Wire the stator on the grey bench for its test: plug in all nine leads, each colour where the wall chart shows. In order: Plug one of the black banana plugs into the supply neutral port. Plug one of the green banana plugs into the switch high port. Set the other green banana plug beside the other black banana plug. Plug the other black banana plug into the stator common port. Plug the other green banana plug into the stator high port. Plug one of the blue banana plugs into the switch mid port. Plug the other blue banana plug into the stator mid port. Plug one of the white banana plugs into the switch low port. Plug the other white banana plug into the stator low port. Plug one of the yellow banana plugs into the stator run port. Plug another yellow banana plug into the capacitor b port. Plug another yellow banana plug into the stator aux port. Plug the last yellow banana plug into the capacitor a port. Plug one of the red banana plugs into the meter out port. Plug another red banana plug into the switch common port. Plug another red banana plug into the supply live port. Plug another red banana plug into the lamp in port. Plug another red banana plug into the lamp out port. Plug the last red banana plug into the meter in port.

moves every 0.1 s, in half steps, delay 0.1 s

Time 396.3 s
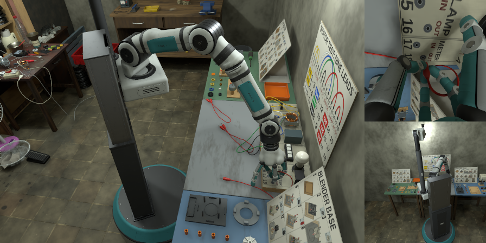C541 R576737426515596475552471420007t500491643i590471645m509509644r492509645l411471645e509599475

R497508500
R499508502
hold
hold
hold
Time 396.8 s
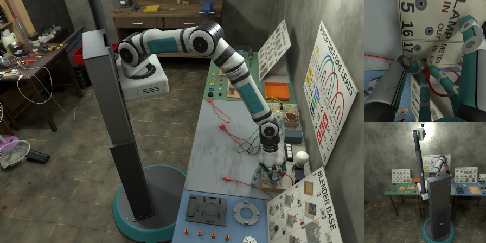C541 R576739426515596475552471420007t500491643i590471645m509509644r492509645l411471645e509601474

R497504500
R497508500
R497514500501500498500
R496516502
R495516506501500498500
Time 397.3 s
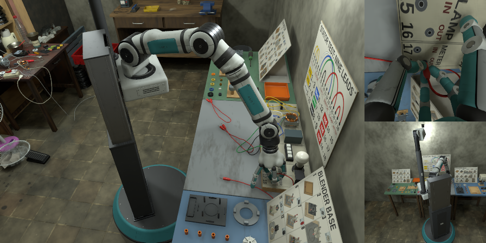C541 R576740426515596475552471420007t500491643i590471645m509509644r492509645l411471645e510602474

R497518508
R495520504
R493522499502500501500
R494524501
R496524505
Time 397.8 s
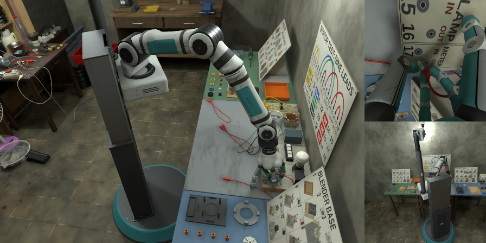C541 R575742426517596476551471419007t500491643i592471644m509510644r492510645l411471645e509603473

hold
hold
hold
R498510503t500519485i500499500m486483486r514482485l497500499
R499500502t500507494i504498497m493492493r507492493l488497493
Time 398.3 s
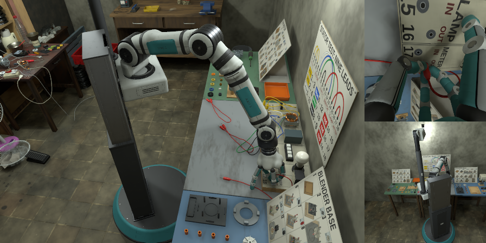C541 R575742426518596477551471419007t500492643i592471644m509510645r492510645l411471645e509603473

R499498502t500492502i515494490m501504500r498504500l482494488
R499498502t500487504i513495492m504508502r495508502l485495490
R496494502t500486504i513495491m505509502r495509502l488496491
R497490500i510496492m505508502r496507502l492497493
R497486500t500491503i508497493m502503501r499503501l493498495
